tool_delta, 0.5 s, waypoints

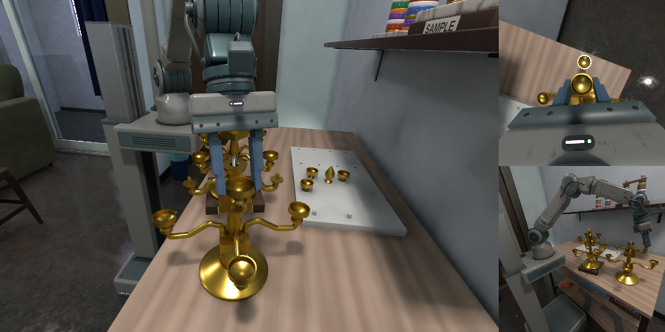R -9 174 291, 11 94 -31, -96 1 -29, 41. Base. Camera 439, 2 45 89, 100 -3 0

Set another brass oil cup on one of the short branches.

R495500510500500500490 B500500500
